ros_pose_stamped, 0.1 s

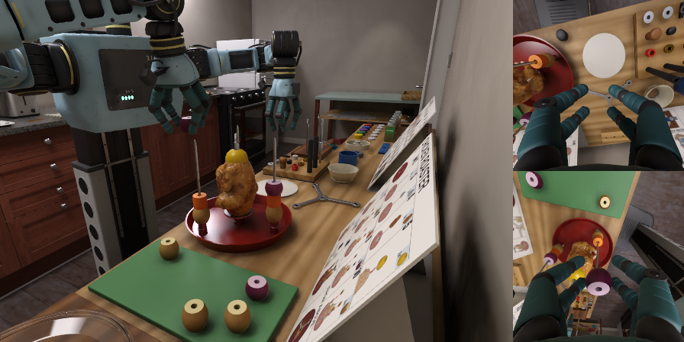R 376 -80 1083, -7 19 -98, -94 -34 0, 36, tips 18 -26 131, 19 26 131, -19 25 132, -19 -25 132. L 397 268 1021, 0 0 -100, 7 100 0, 27, tips 18 21 131, 19 -22 131, -19 -21 131, -19 21 131. Base. Camera 856 -477 1197, -57 75 -34, 80 60 -2
right_pose: {position: {x: 0.3764, y: -0.0797, z: 1.0825}, orientation: {x: -0.814, y: 0.571, z: 0.082, w: 0.059}}
right_gripper: {position: 0.0356}
right_thumb: {thumb_x: 0.0185, thumb_y: -0.0259, thumb_z: 0.1311}
right_index: {index_x: 0.0186, index_y: 0.0259, index_z: 0.1314}
right_middle: {middle_x: -0.0186, middle_y: 0.0252, middle_z: 0.1319}
right_ring: {ring_x: -0.0186, ring_y: -0.0254, ring_z: 0.1318}
left_pose: {position: {x: 0.3973, y: 0.2675, z: 1.0209}, orientation: {x: 0.037, y: 0.999, z: 0.000, w: 0.000}}
left_gripper: {position: 0.0268}
left_thumb: {thumb_x: 0.0183, thumb_y: 0.0212, thumb_z: 0.1311}
left_index: {index_x: 0.0186, index_y: -0.0217, index_z: 0.1315}
left_middle: {middle_x: -0.0186, middle_y: -0.0210, middle_z: 0.1313}
left_ring: {ring_x: -0.0186, ring_y: 0.0210, ring_z: 0.1311}
base: {forward: 0.0000, left: 0.0000, turn_left: 0.000}

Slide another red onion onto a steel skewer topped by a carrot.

right_pose: {position: {x: 0.3736, y: -0.0670, z: 1.0839}, orientation: {x: -0.814, y: 0.572, z: 0.085, w: 0.061}}
right_gripper: {position: 0.0353}
right_thumb: {thumb_x: 0.0184, thumb_y: -0.0257, thumb_z: 0.1311}
right_index: {index_x: 0.0186, index_y: 0.0250, index_z: 0.1314}
right_middle: {middle_x: -0.0186, middle_y: 0.0205, middle_z: 0.1308}
right_ring: {ring_x: -0.0186, ring_y: -0.0207, ring_z: 0.1308}
left_gripper: {position: 0.0264}
left_thumb: {thumb_x: 0.0183, thumb_y: 0.0208, thumb_z: 0.1315}
left_index: {index_x: 0.0186, index_y: -0.0210, index_z: 0.1317}
left_middle: {middle_x: -0.0186, middle_y: -0.0210, middle_z: 0.1315}
left_ring: {ring_x: -0.0186, ring_y: 0.0208, ring_z: 0.1311}
base: {forward: 0.0000, left: 0.0001, turn_left: 0.000}
